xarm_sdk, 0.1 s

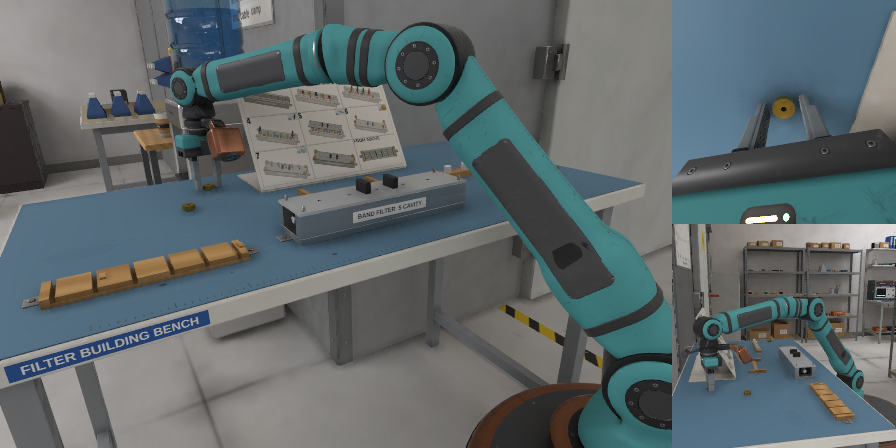R 658 715 16, 0 0 -100, 53 -85 0, 39. Camera -412 554 295, 93 -13 -36, -15 -99 -4
arm.set_servo_cartesian([657.7, 715.5, 16.4, -179.9, 0.0, 32.0])
arm.set_gripper_position(302)

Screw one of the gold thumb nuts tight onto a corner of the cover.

arm.set_servo_cartesian([657.5, 716.0, 16.5, -179.9, 0.1, 32.0])
arm.set_gripper_position(0)
